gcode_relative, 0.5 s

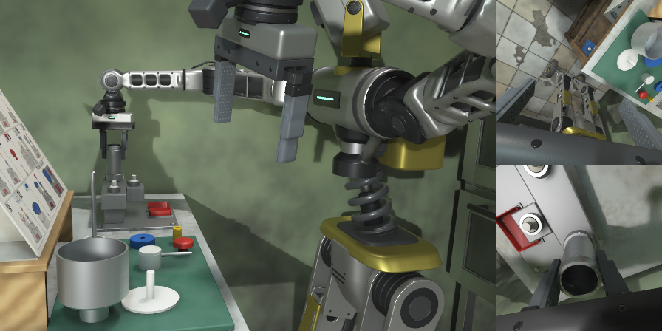R 503 -533 167, 0 0 -100, 97 -26 0, 43. L 380 375 351, 0 -25 -97, 34 -91 24, 110. Base. Camera 544 894 416, -29 -94 -19, -96 29 4

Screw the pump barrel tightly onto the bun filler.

T1 G91 G1 X-0.4 Y0.6 Z-0.7 A0.0 B0.0 C-59.7 S32.0
